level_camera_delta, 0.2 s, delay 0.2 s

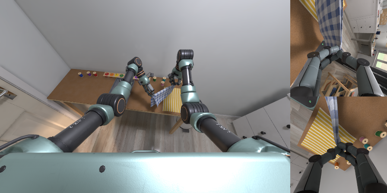R 218 557 491, -1 100 2, -54 -2 84, 0, tips 0 -3 143, 12 6 145, -12 4 145. L 51 557 388, 50 69 -52, 37 -72 -59, 0, tips 0 4 142, 12 -7 144, -12 -6 144. Base. Head 0 56. Camera 744, 0 83 56, 100 0 0

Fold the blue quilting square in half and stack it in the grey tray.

R508494499500492500500t500516491i500485493m500487494 L515494489488493493500t500485491i500514494m500511495 B500500500
